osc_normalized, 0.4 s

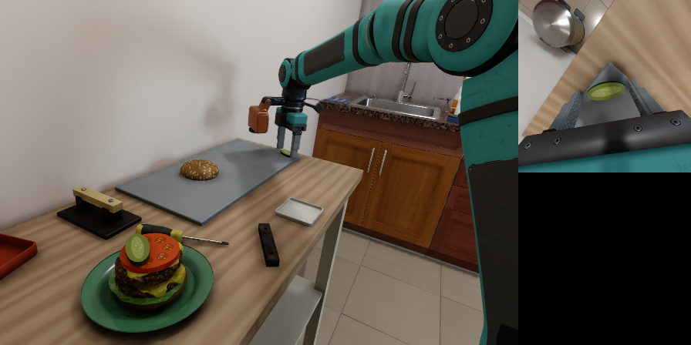R 562 -643 27, 0 0 -100, -69 72 0, 76. Camera 361 264 331, 27 -88 -39, -94 -33 9

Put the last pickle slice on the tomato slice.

[-0.001, 0.000, -0.006, 0.000, 0.000, 0.000, 0.04]
